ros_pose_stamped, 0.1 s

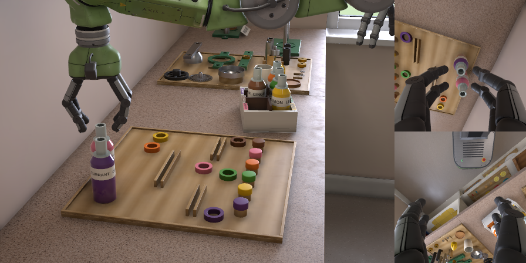R 356 -155 220, 0 0 -100, 0 100 0, 126, tips 18 -74 147, 18 74 147, -18 74 147, -18 -74 147. L 437 645 176, 0 -1 -100, 61 79 -1, 45, tips 18 30 147, 18 -31 147, -18 -31 147, -18 30 146. Base. Camera -437 1155 591, 70 -60 -40, -65 -76 0
right_pose: {position: {x: 0.3561, y: -0.1547, z: 0.2196}, orientation: {x: 0.000, y: -1.000, z: 0.000, w: 0.000}}
right_gripper: {position: 0.1261}
right_thumb: {thumb_x: 0.0184, thumb_y: -0.0738, thumb_z: 0.1467}
right_index: {index_x: 0.0184, index_y: 0.0736, index_z: 0.1467}
right_middle: {middle_x: -0.0184, middle_y: 0.0736, middle_z: 0.1467}
right_ring: {ring_x: -0.0184, ring_y: -0.0736, ring_z: 0.1467}
left_pose: {position: {x: 0.4370, y: 0.6454, z: 0.1759}, orientation: {x: -0.323, y: -0.946, z: 0.005, w: 0.000}}
left_gripper: {position: 0.0451}
left_thumb: {thumb_x: 0.0184, thumb_y: 0.0305, thumb_z: 0.1470}
left_index: {index_x: 0.0184, index_y: -0.0306, index_z: 0.1468}
left_middle: {middle_x: -0.0184, middle_y: -0.0307, middle_z: 0.1465}
left_ring: {ring_x: -0.0184, ring_y: 0.0303, ring_z: 0.1463}
base: {forward: 0.0000, left: 0.0000, turn_left: 0.000}

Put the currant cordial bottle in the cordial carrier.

right_pose: {position: {x: 0.3560, y: -0.1552, z: 0.2195}, orientation: {x: 0.000, y: -1.000, z: 0.000, w: 0.000}}
left_pose: {position: {x: 0.4382, y: 0.6467, z: 0.1616}, orientation: {x: -0.323, y: -0.946, z: 0.000, w: 0.000}}
left_thumb: {thumb_x: 0.0184, thumb_y: 0.0303, thumb_z: 0.1470}
left_index: {index_x: 0.0184, index_y: -0.0307, index_z: 0.1467}
left_middle: {middle_x: -0.0184, middle_y: -0.0315, middle_z: 0.1465}
base: {forward: 0.0000, left: -0.0001, turn_left: 0.000}
